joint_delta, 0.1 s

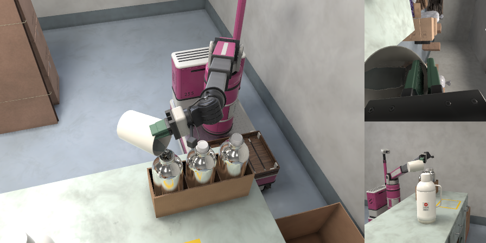R joints 26 113 183 209 -66 -71 146, 716 -558 1240, 3 -97 -22, 8 -22 97, 11. Camera 1358 -646 1997, -65 18 -74, 26 97 0

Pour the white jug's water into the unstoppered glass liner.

R499500500500497500498489
